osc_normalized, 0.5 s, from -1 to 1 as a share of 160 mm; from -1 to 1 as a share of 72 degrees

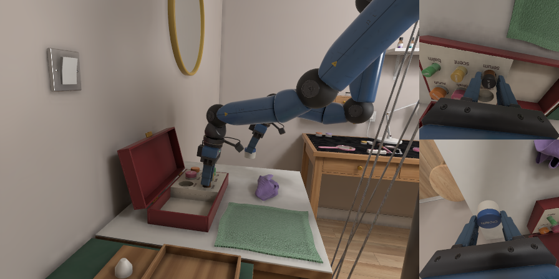R 460 -348 109, 37 0 -93, 0 100 0, 49. L 580 -22 69, 14 0 -99, 0 100 0, 35. Base. Camera 388 846 404, 21 -96 -21, -98 -22 3

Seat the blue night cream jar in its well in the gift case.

[0.366, 0.621, 0.063, 0.000, 0.000, 0.000, 0.03, -0.281, 0.221, 0.350, 0.014, 0.012, -0.182, 0.19, 0.000, 0.000, 0.000]
